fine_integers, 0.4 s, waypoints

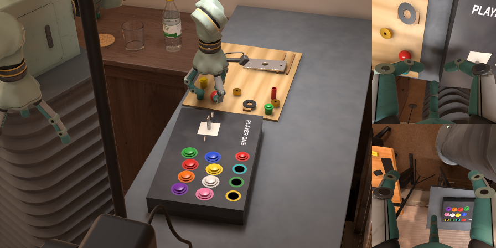R 305 -168 274, 0 0 -100, 0 100 0, 142, tips 0 -82 147, 71 41 147, -71 41 147. L 342 377 90, 0 0 -100, 91 -42 0, 43, tips 0 30 133, 26 -15 133, -26 -15 133. Base. Camera 1208 -625 1022, -55 57 -61, 74 67 -5
30485,-16829,27420,-20,-31368,3,14210,0,-8183,14668,7069,4080,14675,-7070,4080,14674,34247,37674,8986,-26418,-16985,-64,4341,0,2996,13291,2562,-1490,13264,-2559,-1471,13252,0,0,0

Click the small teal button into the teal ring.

30502,-16817,27406,-21,-31374,14,14210,0,-8180,14669,7068,4079,14675,-7068,4079,14675,24944,43112,4725,-27545,-15068,16,4314,0,2989,13291,2585,-1506,13194,-2552,-1471,13219,2,3,2
